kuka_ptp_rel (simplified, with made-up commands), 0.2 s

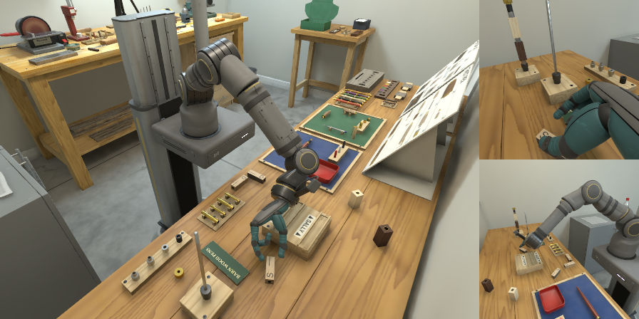R joints 27 50 21 85 91 -68 10, 559 -278 55, 58 -51 -64, -67 -75 -1, 17, tips 12 19 104, 13 60 105, 5 37 63. Torso joints 506. Base. Camera 725 -573 552, -51 61 -60, 77 64 -1

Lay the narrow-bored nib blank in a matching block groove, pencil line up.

PTP_REL {A1 -2.12, A2 6.61, A3 0.78, A4 -13.31, A5 7.08, A6 -8.95, A7 -6.28}
GRIP(17.4)
